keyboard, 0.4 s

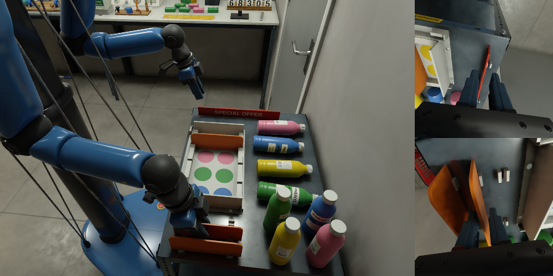R -22 605 294, 33 94 -4, 12 0 99, 22. L -39 547 790, 34 94 -4, 12 0 99, 22. Base. Camera 1517, -1 70 71, 100 2 0

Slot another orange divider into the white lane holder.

R> d3 f10 x9
